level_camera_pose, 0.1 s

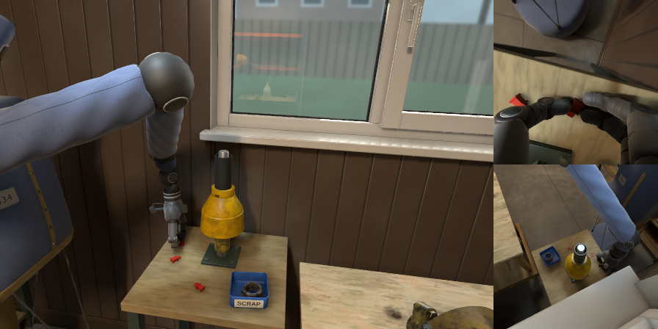R -233 632 972, 9 99 -5, -4 6 100, 16, tips 0 -19 157, 15 20 159, -15 19 159. Base. Camera 1340, 1 31 95, 100 -4 0
R442658493509599495496506600016t500500500i500500500m500500500 B500500500

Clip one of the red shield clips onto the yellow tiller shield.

R442660493509599495496506600012t500502500i500497500m500497500
